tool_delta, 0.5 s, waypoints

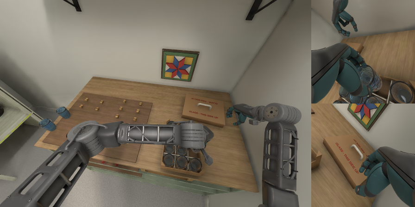R 413 538 340, 0 100 0, -17 0 99, 34, tips 15 22 124, 23 71 125, 6 71 125, -10 41 67. L 208 542 210, 0 100 1, -82 1 -57, 47, tips 15 -13 124, 24 -75 126, 6 -75 125, -10 -42 56. Base. Camera 1573, 0 76 64, 100 0 0

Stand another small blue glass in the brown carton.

R500500500500500500501t500500500i500500500m500500500r500500500 L503500551500500500486t501485498i499508499m500508498r500500500 B500500500
